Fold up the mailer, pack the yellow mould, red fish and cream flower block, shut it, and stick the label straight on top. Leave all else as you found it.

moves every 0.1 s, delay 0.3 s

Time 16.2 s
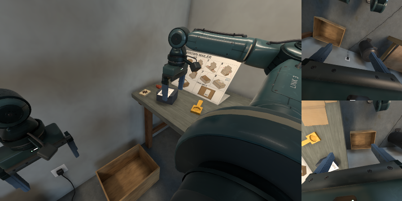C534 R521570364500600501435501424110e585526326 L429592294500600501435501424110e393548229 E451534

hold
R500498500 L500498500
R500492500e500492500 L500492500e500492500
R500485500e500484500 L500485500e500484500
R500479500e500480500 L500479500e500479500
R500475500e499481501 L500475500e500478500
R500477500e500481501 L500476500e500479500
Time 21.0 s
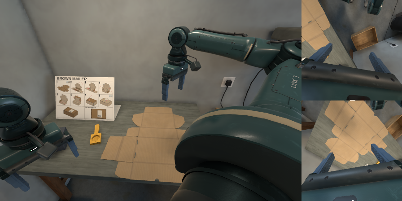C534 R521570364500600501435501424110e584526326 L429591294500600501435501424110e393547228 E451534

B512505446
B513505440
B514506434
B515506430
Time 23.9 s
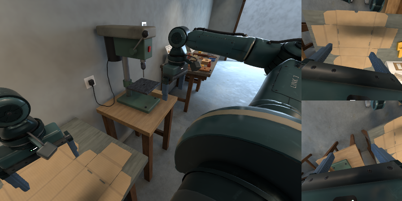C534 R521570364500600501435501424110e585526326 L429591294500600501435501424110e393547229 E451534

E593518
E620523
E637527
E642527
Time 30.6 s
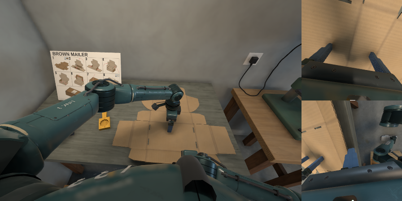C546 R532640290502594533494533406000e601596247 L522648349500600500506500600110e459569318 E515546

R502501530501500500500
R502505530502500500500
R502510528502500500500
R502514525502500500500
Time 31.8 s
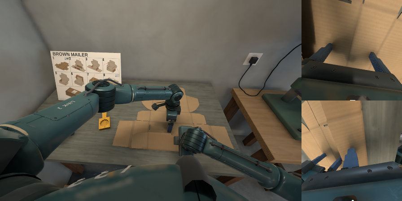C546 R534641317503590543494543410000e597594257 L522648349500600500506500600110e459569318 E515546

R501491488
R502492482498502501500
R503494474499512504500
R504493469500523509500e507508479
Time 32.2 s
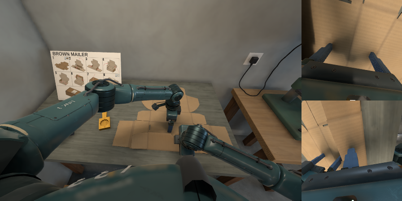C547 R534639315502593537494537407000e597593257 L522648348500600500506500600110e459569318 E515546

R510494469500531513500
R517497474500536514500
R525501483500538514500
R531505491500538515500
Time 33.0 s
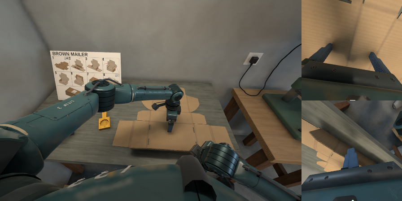C547 R545634296502593537424525441000e605597235 L522648349500600500506500600110e459569318 E515546

R518510499500522508500
hold
hold
hold
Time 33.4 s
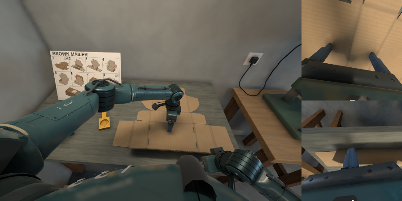C547 R560638295502593538400505493000e610596220 L522648349500600500506500600110e459569318 E515546

hold
hold
R500501502
hold
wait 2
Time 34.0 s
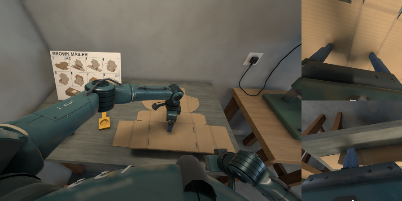C547 R561639295503593537400503499000e610596219 L522648348500600500506500600110e459569318 E515546

R502509501500504502500
R503516502500508503500
R502512502
R500504501500501501500
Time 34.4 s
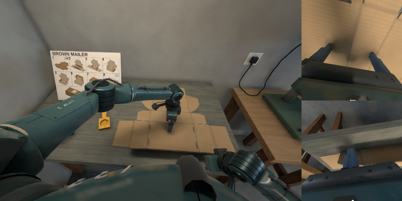C547 R561640295503593537400503500000e609596219 L522648348500600500506500600110e459569318 E515546

hold
hold
R509501510
R516501520
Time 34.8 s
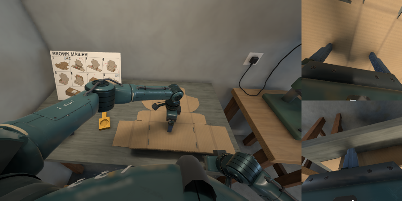C547 R562644295502593537400500506000e608597217 L522648348500600500506500600110e459569318 E515546

R514499526
R508498528
R502496529
R496495530
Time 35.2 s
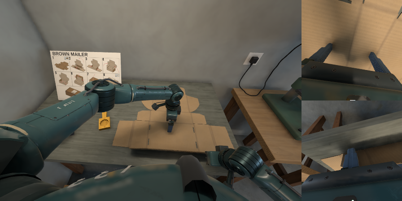C547 R566644301502593537400500506000e609596219 L522648348500600500506500600110e459569318 E515546

R487495528
R479496524
R474498517497500500500
R473501510493500500500e481505528
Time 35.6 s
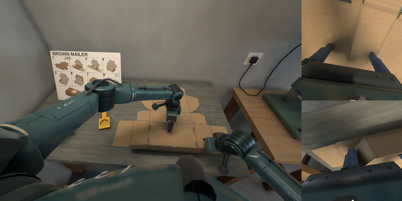C547 R565642313502593537400500506000e606598229 L522648349500600500506500600110e459569318 E515546

R472504502488500501500
R472507495483500501500
R476507489481500501500
R480505485483500501500
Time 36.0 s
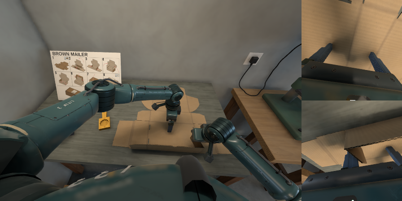C547 R554641319502595530400500506000e597601241 L522648349500600500506500600110e459569318 E515546

R487503485488500501500
R493502489493500501500
R497502494496500500500
hold
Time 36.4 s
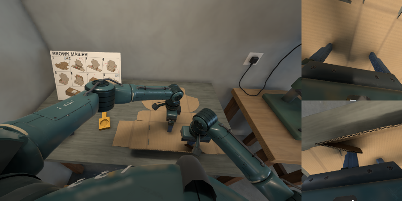C547 R544643313500600505400500506000e587603251 L522648348500600500506500600110e459569318 E515546

hold
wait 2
R502501503
R507501510
R513501518 L499510499
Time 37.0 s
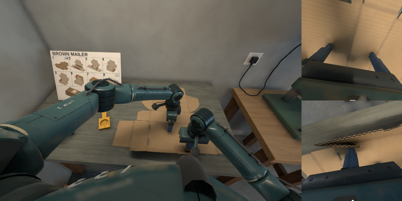C547 R542644311500600500400500506000e586603252 L522648348500600500506500600110e459569318 E515546

R521501519 L499504499
R529501516 L498498499500499500490
R533500507500499500500 L491493500500492500500e489492505
R533500502500497500500 L484489503500484500479e482491506
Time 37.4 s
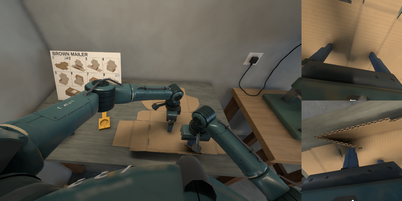C547 R545644315500600500400500506000e586602254 L522648348500600500506500600110e459569318 E515546

R534501514501496500500 L477488505500478500500
R534503530500496500500 L473487507500474500478
R530503540500496500500 L470490508500472500500
R527503545501496500500 L469493508500471500478
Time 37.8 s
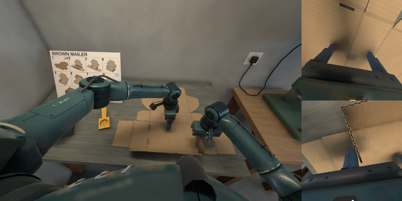C547 R559644319500600500400500504000e592599253 L518645348500600500494500600091e454567319 E515546

R526502547501496499500 L468498507499471500500
R524502546500496499500 L468502508499472500478
R520502539500496499500 L468504508500472500500e475499497
R514502529501497499500 L468506508500471500478e477499497
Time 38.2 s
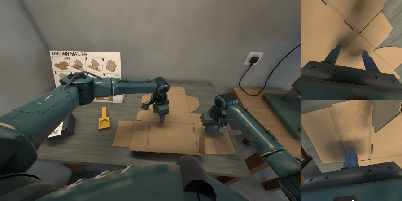C547 R573645335499600500400499498000e592592263 L505640351500600500453500588061e440565320 E515546

R507506515 L469507508500471500500
R502510505 L469507508500472500479
R500510501 L469507508500474500500
R500507500 L470506508500478500485
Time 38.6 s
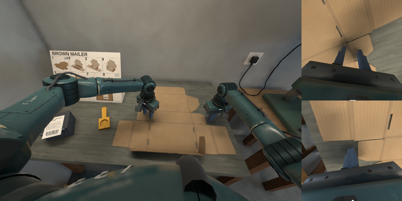C547 R581646352500600499400500492000e583581278 L491641355500600500420500559030e429565319 E515546

L474506507500487501500
L481506505
L491507503
L497510502
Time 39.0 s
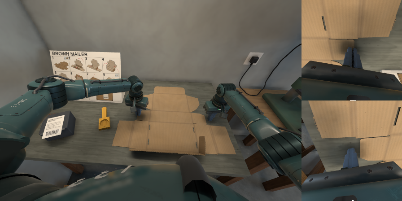C547 R582648353500600500400500492000e581580280 L477644358500600500403500523000e420566316 E515546

L501510501
L501508500
hold
hold
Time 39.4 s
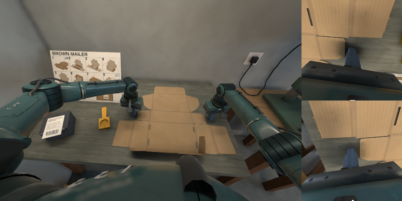C547 R582648353500600500400500492000e581580280 L472647360500600500402500520000e418567315 E515546

R495504499 L504503499
R490502498 L507501498
R488502498 L511500498500500499500
R492502499 L510500498
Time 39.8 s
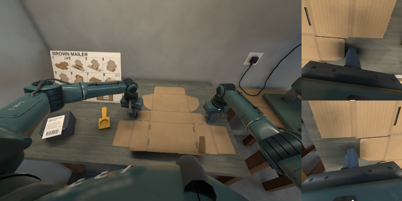C547 R582648353500600500400500492000e581580280 L472648360500600500402500520000e419568315 E515546

L506500499
L503500500
hold
hold
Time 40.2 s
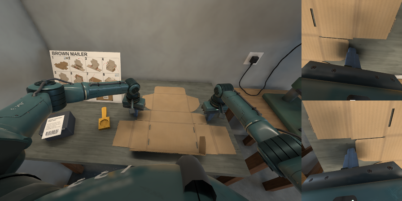C547 R579648352501600500400501492000e581581278 L475648359500600500402500520000e420568315 E515546

L504500500
L505500500
hold
L505500500
Le503497502
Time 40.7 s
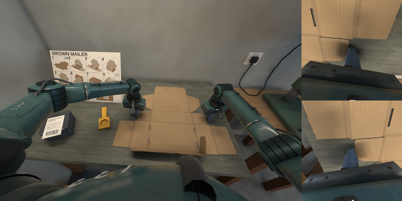C547 R579648353501600500400501492000e581581279 L475648359499600500402499519000e421568315 E515546

hold
hold
L505499499
hold
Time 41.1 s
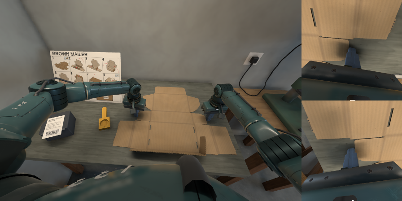C547 R579648352501600500400501493000e581581279 L475648359499600500402499519000e421568315 E515546

L505497500503501498500
L505494500507501497500
L506492499511500494500
L507490499511499491500
L509488498506491488500
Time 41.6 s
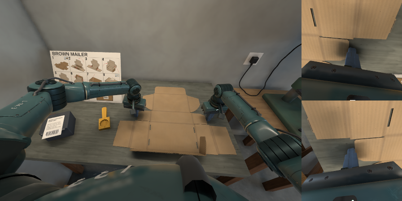C547 R579648352501600500400501493000e581581278 L475647359499600504402499520000e420567315 E515546

L511486497500484485500
L514486497495489482500
L516486498493497481500
L519488498492503484500
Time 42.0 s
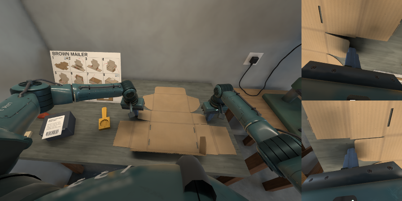C547 R579648352501600500400501493000e581581279 L476643359510598517401509509000e412566312 E515546

L522490498490506488500
L523492498491505489500
L523493499494504490500
L523496499497502494500e513502506
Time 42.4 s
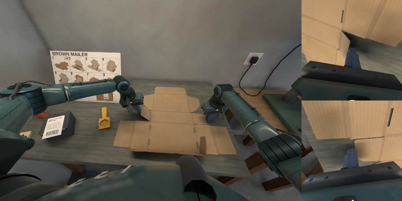C547 R579648353501600500400501493000e581581279 L482637358533594507406533504000e407567310 E515546

L525498498e514500507
L526502498e517503506
L525508498e520506505
L523514499e520507504
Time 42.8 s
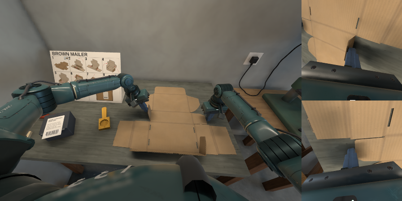C547 R579648352501600500400501492000e581581279 L493634358543590497410544505000e413568312 E515546

L520518499
L515518499
L511517499
L511512499
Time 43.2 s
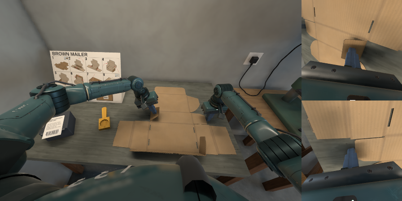C547 R579648353501600500400501492000e581581279 L504638357544590497410544505000e421570314 E515546

L512507499
L508506500
R496502500 L504507500
R493501500
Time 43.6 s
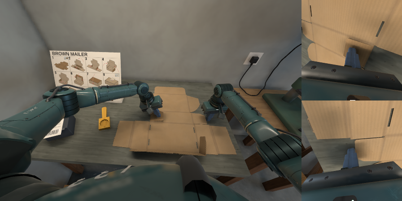C547 R579648352501600500400501492000e581581278 L509644357544590497410544505000e428574315 E515546

R491501500
hold
R491501501
hold
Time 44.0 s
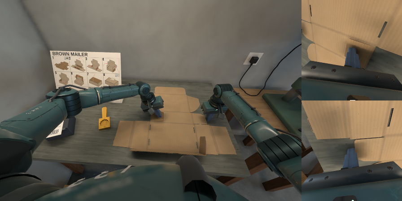C547 R579648353502600500400502493000e581581279 L510645357543590497410543505000e429575315 E515546

hold
R492500501
R492499501
R491498501504499503500
R491496501508499504500
R490493501511499505500
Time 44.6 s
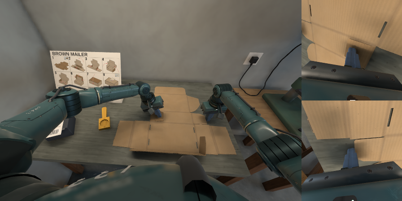C547 R579648353502600500400502493000e581582279 L510645357543590497410543505000e429575315 E515546

R489490501512501508500
R487488500507509512500
R485488499501515516500
R481488500498510519500e502500499
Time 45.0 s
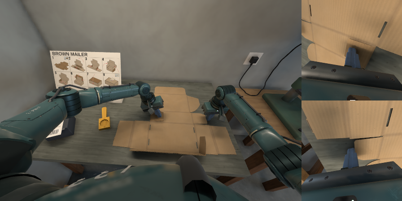C547 R579646353500599511400501493000e586586273 L510645357543590497410543505000e429575315 E515546

R479489500496502520500
R477491501493497517500
R475494502491494513500
R478492503493494512500
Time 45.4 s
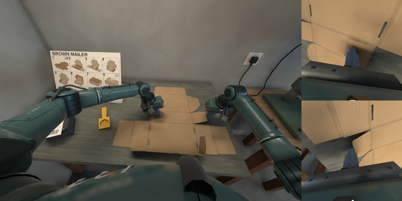C547 R576640353484597518402482509000e590588268 L510645357543590497410543505000e429575315 E515546

R478494502495496511500
R477496502497498507500
R475499502
R474503502
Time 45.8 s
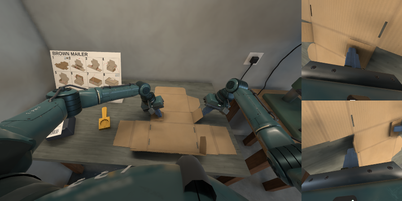C547 R566635353462592506408461506000e586584275 L510645357543590497410543505000e430575315 E515546

R474508502
R477514502
R479518502
R485519502
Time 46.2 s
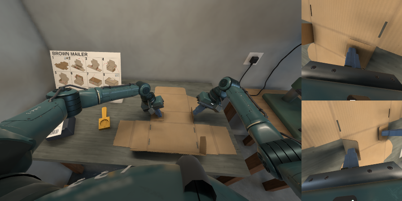C547 R555635353456590502410456505000e581584277 L510645357543590498410544505000e430575315 E515546

R489517501
R489511501
R489505501
R493502501 L501503499
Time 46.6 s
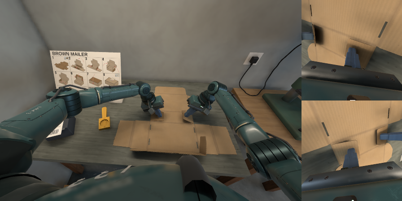C547 R546642354456590502410456505000e575585278 L510645357544590498410544505000e430575315 E515546

L500499499
L496491499500501502500
L491482500500501504500
R500501500 L489481502498500506500
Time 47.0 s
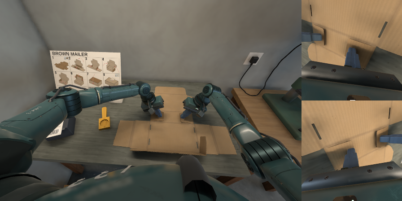C547 R542645354456590502410456505000e572586279 L510645357543590498410544505000e430575315 E515546

R501499500 L491483501495501508510
R505492500500500498500 L491481501494502510506
R510485500500500496500 L489478502493502513516
R510484500500500494500 L488477503492502514500
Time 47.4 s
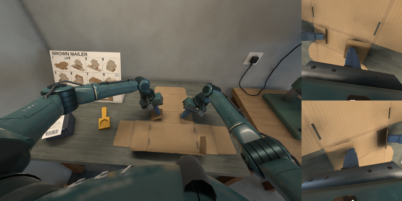C547 R542645354456590502410456505000e572586279 L507639357538592496408538505000e428571316 E515546

R509486500499500492510 L487478505492502514526e521480509
R509484501499500490506 L486485511492502514500e528483507
R510481502499500488516 L487492516492502513515e538488505
R510481502499500487500 L491498515494501511500
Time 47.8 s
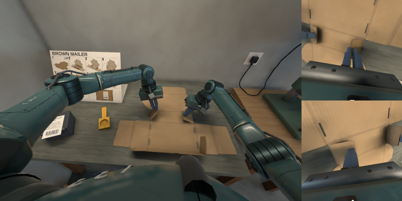C547 R545639354461592503408461505000e574585278 L502629357521597485403522504011e433564320 E515546

R510481503499500487526 L493502513496501508500
R512482503499500487500 L496502507498501504500
R514484504499500488515
R514492505499500490500 L499501501
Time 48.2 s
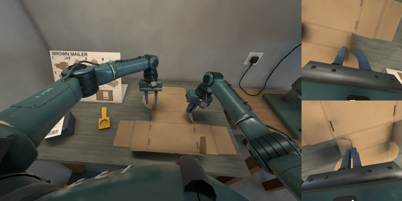C547 R550631355478598501403478506011e576581280 L497625363502596473400504505035e448558322 E515546

R511501505499500492500
R507503503
hold
hold
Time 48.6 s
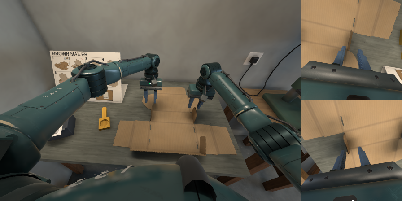C547 R555625357496600500400496506035e575576284 L496626365499596471400501506035e453558322 E515546

hold
L500500500
hold
R500500499
hold
R500500499
